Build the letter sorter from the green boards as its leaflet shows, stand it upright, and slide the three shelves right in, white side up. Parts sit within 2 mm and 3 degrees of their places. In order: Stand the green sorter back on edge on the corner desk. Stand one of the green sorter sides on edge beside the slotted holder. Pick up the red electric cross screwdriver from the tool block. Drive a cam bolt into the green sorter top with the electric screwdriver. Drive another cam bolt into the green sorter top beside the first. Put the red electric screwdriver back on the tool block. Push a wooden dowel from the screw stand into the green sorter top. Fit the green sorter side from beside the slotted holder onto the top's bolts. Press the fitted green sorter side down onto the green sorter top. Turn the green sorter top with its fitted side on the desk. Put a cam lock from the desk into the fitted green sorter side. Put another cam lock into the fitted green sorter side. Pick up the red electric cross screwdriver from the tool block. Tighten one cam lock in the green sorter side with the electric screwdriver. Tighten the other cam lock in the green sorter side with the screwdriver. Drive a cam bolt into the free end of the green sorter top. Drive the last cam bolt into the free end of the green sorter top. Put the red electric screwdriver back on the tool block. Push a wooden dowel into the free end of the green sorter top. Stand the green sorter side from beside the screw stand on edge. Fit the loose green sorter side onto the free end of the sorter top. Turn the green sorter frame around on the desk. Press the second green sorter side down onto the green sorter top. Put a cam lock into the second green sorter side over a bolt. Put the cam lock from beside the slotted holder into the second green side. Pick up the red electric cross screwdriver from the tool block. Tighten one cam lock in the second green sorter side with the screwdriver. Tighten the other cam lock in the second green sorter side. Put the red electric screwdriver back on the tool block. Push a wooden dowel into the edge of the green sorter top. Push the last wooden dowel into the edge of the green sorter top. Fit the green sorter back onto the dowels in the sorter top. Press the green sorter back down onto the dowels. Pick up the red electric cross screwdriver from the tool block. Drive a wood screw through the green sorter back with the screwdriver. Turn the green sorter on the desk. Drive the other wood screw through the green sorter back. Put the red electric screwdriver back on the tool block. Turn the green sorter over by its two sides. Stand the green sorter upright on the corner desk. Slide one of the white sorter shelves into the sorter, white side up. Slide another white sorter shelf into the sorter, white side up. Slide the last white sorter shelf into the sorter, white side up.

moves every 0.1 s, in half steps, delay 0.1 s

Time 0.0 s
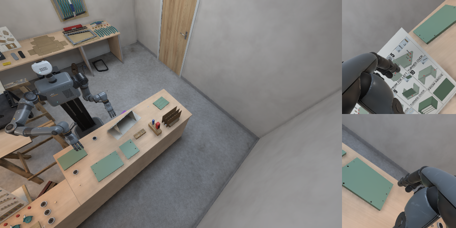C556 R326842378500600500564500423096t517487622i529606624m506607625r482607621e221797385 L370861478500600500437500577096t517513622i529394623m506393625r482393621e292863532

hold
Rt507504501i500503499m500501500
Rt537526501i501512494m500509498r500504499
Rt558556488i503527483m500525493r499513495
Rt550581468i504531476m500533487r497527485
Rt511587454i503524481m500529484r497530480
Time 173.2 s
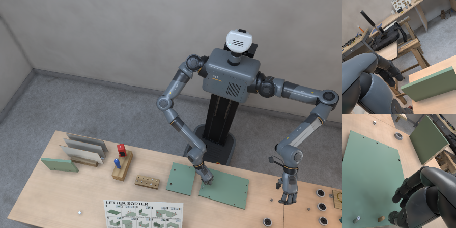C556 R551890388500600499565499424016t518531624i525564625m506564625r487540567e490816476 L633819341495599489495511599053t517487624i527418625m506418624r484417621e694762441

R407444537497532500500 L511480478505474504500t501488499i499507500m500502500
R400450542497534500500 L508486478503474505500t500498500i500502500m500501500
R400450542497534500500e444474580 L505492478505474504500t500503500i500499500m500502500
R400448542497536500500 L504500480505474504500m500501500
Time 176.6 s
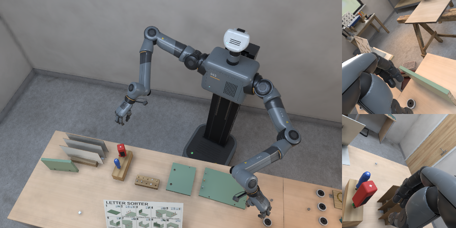C556 R428828456490599491428486432018t517530624i525564625m506564625r487540567e470758560 L596827325500600500423500564050t517487624i527420625m506420625r484420621e647789403

L499500502 B500500439
B500500434
B500500430
L499498502 B500500426
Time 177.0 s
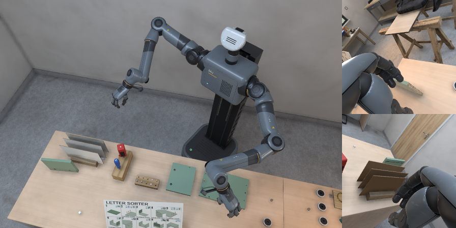C556 R418828493489599493415486449018t517530624i525564625m506564625r487540567e483758587 L554827328500600500438500579050t517487624i527420625m506420625r484420621e618789393

R500500503 B500500422
B500500420
L500500500 B500500418
B500500417
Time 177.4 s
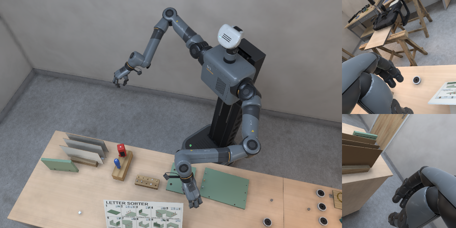C556 R417828530487599495406486468018t517530624i525564625m506564625r487540567e498757605 L515827340500600500456500590050t517487624i527420625m506420625r484420621e595789390

B500500417
B500500418
B500500419
B500500421
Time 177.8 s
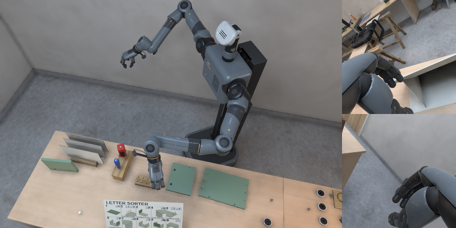C556 R427828578487599499401487496018t517530624i525564625m506564625r487540567e529757630 L468827369500600500483500599050t517487624i527420625m506420625r484420621e555789395

B500500425
B500500428
B500500433
B500500438
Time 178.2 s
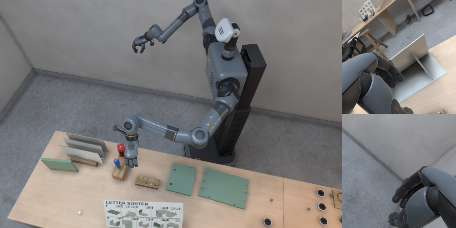C556 R442828609487599502402486515018t517530624i525564625m506564625r487540567e549757639 L441827396500600500503500600050t517487624i527420625m506420625r484420621e535789403

B500500444
L503500497 B500500451
R500498497 B500500456
B500500464
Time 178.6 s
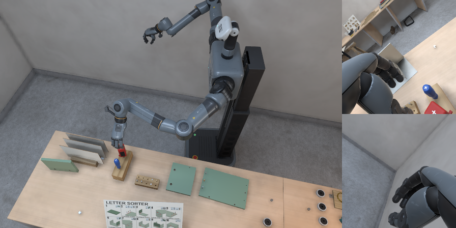C556 R459828633487599504406486531018t517530624i525564625m506564625r487540567e571757644 L423827422500600500519500598050t517487624i527420625m506420625r484420621e515789414

B500500471
R498500499 L501500498 B500500479
B500500487
R498500496 L501500496 B500500495
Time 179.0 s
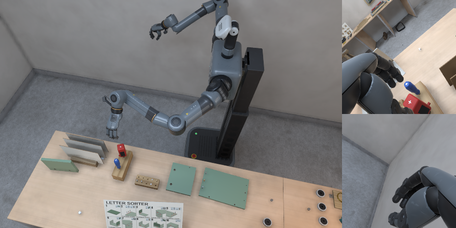C556 R469828643487599505409486539018t517530624i525564625m506564625r487540567e584758646 L416827436500600500528500596050t517487624i527420625m506420625r484420621e505789422

B504500500
B511500502
B519500504
R493504502 B527500506
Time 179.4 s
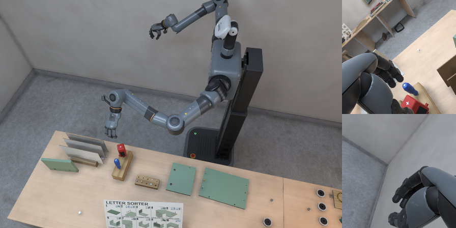C556 R465827643487599505409486539018t517530624i525564625m506564625r487540567e579758646 L413826436500600500527500596050t517487624i527420625m506420625r484420621e501789422

B535500507
B542500508
B549500510
B554501511
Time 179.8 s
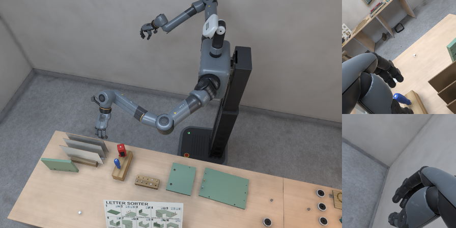C556 R447828643487599505408486537018t517530624i525564625m506564625r487540567e565758648 L399826435500600500526500597050t517487624i527420625m506420625r484420621e491789423

B558501512
B562501511
B565501510
B567501511
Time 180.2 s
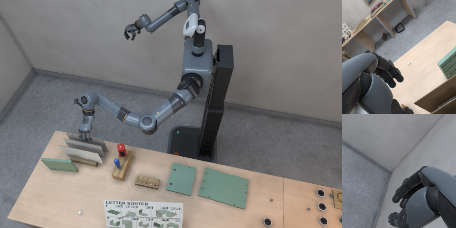C556 R417828641487599504407486534018t517530624i525564625m506564625r487540567e535758650 L376826431500600500522500598050t517487624i527420625m506420625r484420621e469789423

B566501511
B565501511
B564501511
B561501511
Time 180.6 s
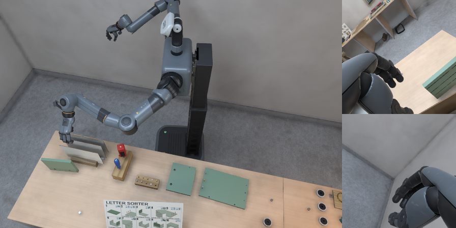C556 R383828638487599504406487531018t517530624i525564625m506564625r487540567e501758652 L350827427500600500519500598050t517487624i527420625m506420625r484420621e443789422

B558500510
B553500509
B547500509
B541500509
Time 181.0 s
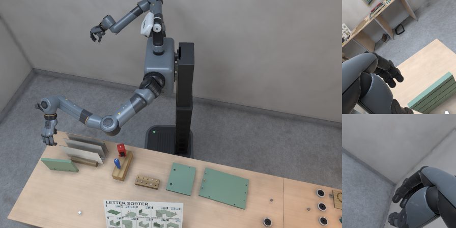C556 R352828635487599503405487527018t517530624i525564625m506564625r487540567e466758652 L326827423501600500515500599050t517487624i527420625m506420625r484420621e417789421

B534500506
B525500505
B517500503
B509500502
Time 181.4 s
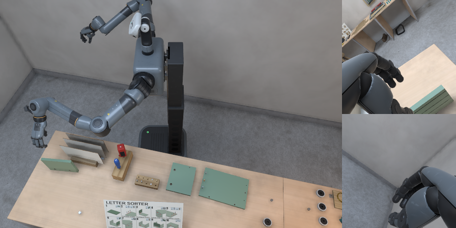C556 R338828633487599503404487526018t517530624i525564625m506564625r487540567e452758652 L315827420501600500514500599050t517487624i527420625m506420625r484420621e407789420

hold
hold
hold
hold
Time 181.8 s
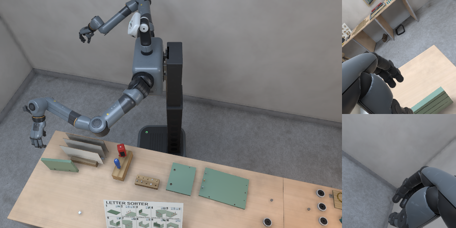C556 R338828633487599503404486526018t517530624i525564625m506564625r487540567e451758652 L316826420500600500514500599050t517487624i527420625m506420625r484420621e406789419

hold
L501518496
L506536489
L511558481500498500500
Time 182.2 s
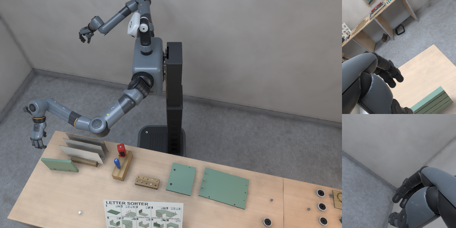C556 R338828633487599503404487526018t517530624i525564625m506564625r487540567e451758652 L316830419501600500514500599050t517487624i527420625m506420625r484420621e407791419

L513578475500496500500
L516594472500496500500
L514598470
L515592473499498502500e517524496
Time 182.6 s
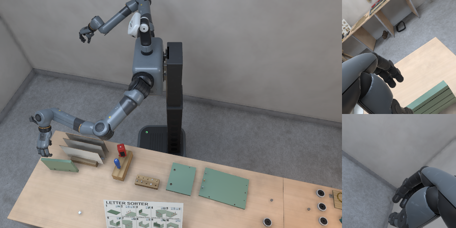C556 R338828633487599503404486526018t517530624i525564625m506564625r487540567e451758652 L319847414501600500511500599050t517487624i527420625m506420625r484420621e410796418

L515580476499496502500
L511558481
L506536489
L502516494
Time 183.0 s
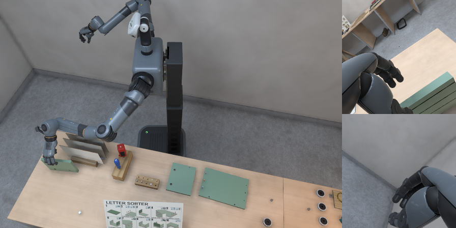C556 R338828633487599503404486526018t517530624i525564625m506564625r487540567e451758652 L321863409500600500510500600050t517487624i527420625m506420625r484420621e413801418

L501506498
hold
hold
L496512505502500501500t500497500i500503500m500503500r500503500
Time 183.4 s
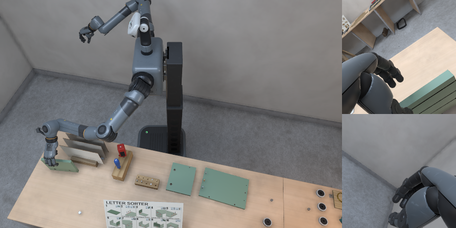C556 R338828633487599503404486526018t517530624i525564625m506564625r487540567e451758652 L321864409500600500510500600050t517487624i527420625m506420625r484420621e413802418

L494528508t500494500i500505500m500505500r500505500
L496540505m500505500r500505500
L499546502t500495500i500505500m500505500r500505500
L500550500t499500500i500501500m500501500
